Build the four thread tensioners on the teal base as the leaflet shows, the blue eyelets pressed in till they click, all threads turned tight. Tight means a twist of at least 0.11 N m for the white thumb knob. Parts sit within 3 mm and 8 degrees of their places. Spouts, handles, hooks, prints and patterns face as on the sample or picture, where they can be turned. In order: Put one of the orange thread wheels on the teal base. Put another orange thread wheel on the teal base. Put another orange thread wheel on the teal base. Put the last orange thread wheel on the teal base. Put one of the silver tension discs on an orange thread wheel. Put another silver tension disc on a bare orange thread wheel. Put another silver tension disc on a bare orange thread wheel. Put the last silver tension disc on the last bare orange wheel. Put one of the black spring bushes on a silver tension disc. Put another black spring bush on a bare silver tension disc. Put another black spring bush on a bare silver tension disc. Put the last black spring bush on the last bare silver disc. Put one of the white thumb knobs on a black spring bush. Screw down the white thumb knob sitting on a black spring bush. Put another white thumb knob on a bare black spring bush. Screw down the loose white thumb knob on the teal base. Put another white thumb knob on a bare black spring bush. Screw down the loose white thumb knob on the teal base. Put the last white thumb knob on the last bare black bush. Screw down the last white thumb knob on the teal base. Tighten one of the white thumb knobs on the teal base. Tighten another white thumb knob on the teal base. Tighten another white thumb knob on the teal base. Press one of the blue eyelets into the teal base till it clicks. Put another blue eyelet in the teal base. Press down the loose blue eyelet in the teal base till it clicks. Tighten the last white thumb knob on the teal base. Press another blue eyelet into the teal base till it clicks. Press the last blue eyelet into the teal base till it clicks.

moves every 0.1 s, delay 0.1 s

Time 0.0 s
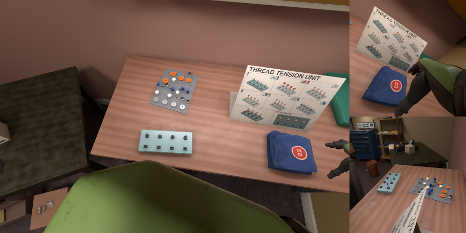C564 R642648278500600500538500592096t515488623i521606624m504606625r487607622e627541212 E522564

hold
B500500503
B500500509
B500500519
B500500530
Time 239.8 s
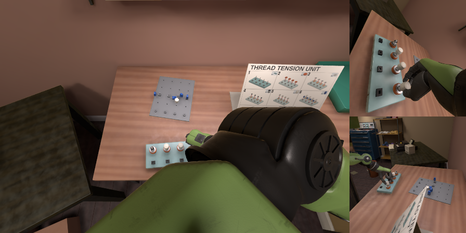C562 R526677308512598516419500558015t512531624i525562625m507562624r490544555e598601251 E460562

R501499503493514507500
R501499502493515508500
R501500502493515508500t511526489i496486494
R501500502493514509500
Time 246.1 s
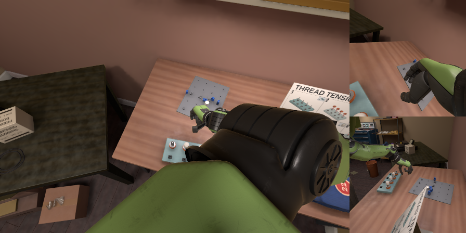C562 R529672336491600499487500599034t515522624i524571626m507571625r490540566e597601276 E460562

R515506531501517494500
R514505529500517494500
R513505528500516495500
R513504528500516495500
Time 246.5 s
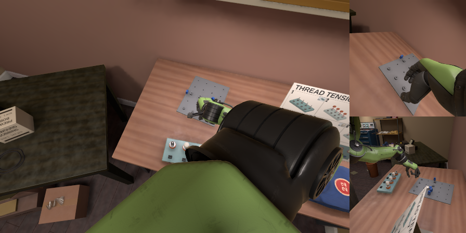C562 R535675349499600500512500599034t515522624i524571626m507571625r490540566e591608281 E460562

R514504528499516494500
R514505528499517494500
R515505530499516495500
R515505530498515495500
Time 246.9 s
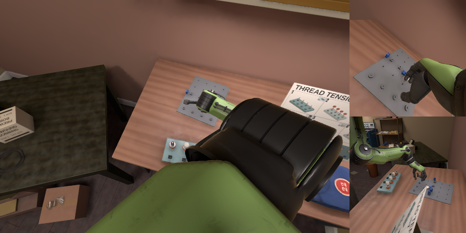C562 R542678361507600497536500593034t515522624i524571626m507571625r490540566e581614288 E460562

R515507527498509495500
R512509522499501496500
R508507513499497498500
R504504505500497499500
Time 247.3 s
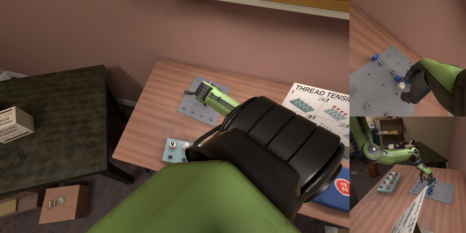C562 R546682370512599494542500591034t515522624i524571626m507571625r490540566e575616293 E460562

hold
hold
hold
hold
R501506504500496500500
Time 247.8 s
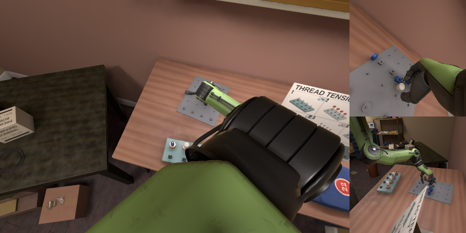C562 R547682370513599494541500591034t515522624i524571626m507571625r490540566e576616293 E460562

R502511508500493500500
R502513506500492500500
R501512501500491500500
R501510498500492500500
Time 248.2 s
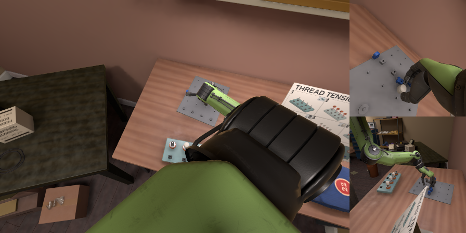C562 R548687373513599496531500595034t515522624i524571626m507571625r490540566e575616293 E460562

R501508499500495500500
R501506500500497500500
R500503500500498500500
R500503499500499500500i500501500
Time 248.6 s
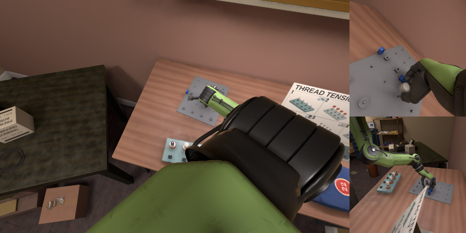C562 R548689373514599497525500597034t515522624i524570625m507571625r490540566e575616292 E460562

hold
hold
R500497500500503500500
R499492500500507500500
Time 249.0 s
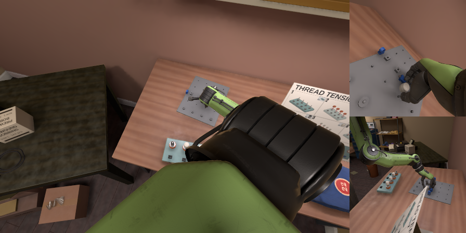C562 R548689373513599497523500597034t515522624i523570625m507571625r490540566e575616292 E460562

R498487500500510500500
R497485500500511500500
R498490500500507500500
R499496500
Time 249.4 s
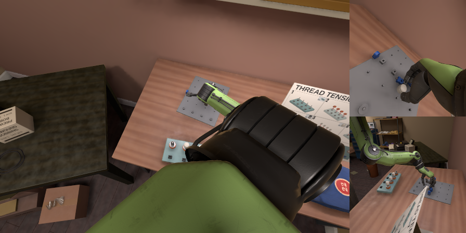C562 R547684373512599495537500593034t515522624i524571625m507571625r490540566e575616294 E460562

hold
hold
R502504499503487501500
R503508498506475501500t500504500i500498500m500498500
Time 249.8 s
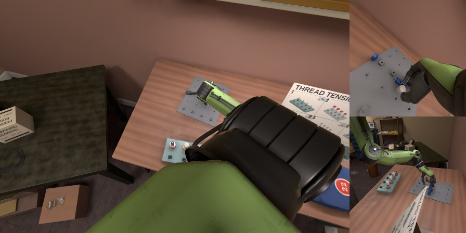C562 R548684373512599498531498595034t515522624i524571625m507571625r490540566e577615292 E460562

R503509497504479501500t500501500i500499500m500499500
R501510498502489501500t500503500i500498500m500498500
R500508500500495500500t500499500i500501500m500500501
R499506501500497500500i500501500
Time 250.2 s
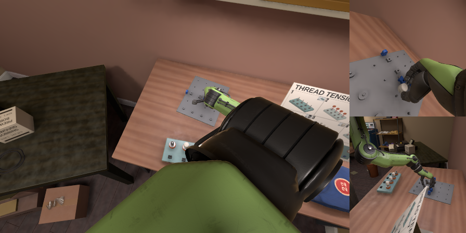C562 R548688372511599504510495599030t515525624i524570625m507570625r490540566e581613290 E460562

R499504501i500501500m500501500
R500503499500499500500
hold
Ri500499500
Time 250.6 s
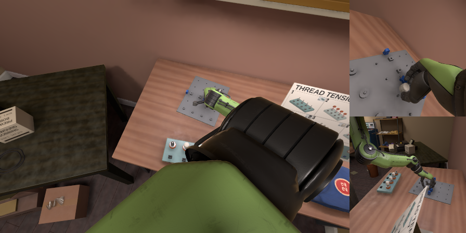C562 R548689373511599504508495600032t515523624i524571625m507571625r490540566e580614290 E460562

hold
hold
Rt500504500i500495500m500495500
hold
Rt500504500i500495500m500495500
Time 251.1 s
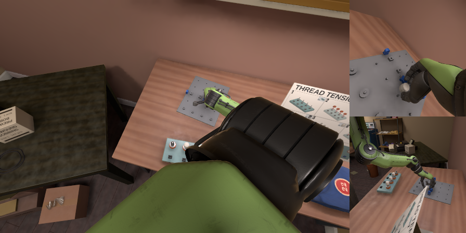C562 R548689373511599504508495600029t515525624i524570626m507568625r490540566e580613290 E460562

Rt500503501i500499500m500495500
Rt500503500m500495500
Rt500504500m500495500
Rt500501500i500497500m500499500
